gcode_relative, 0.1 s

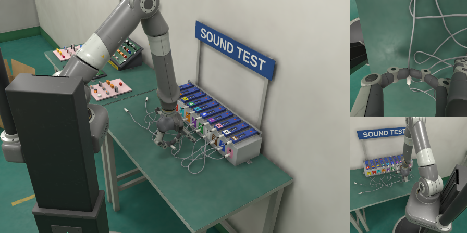R 305 -319 875, 2 -3 -100, 62 -79 4, 0, tips 0 -10 158, 30 116 165, 0 12 160, -30 109 169. Base. Camera -973 -443 1912, 82 7 -57, 9 -100 1

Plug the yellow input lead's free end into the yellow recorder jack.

G91 G1 X2.7 Y0.5 Z18.2 A0.1 B0.1 C1.0 S0.4
